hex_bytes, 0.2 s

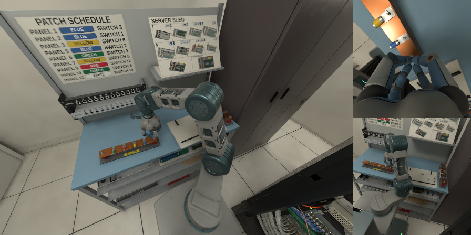R -144 578 441, 0 100 0, 82 0 57, 10, tips 0 -14 157, 14 0 158, 0 15 157, -14 0 158. Base. Camera 675, 0 70 71, 100 0 0

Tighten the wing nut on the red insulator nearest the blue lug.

8008008007FC803261FC780080F7FF7E28008008007F27FF81D800800800800800
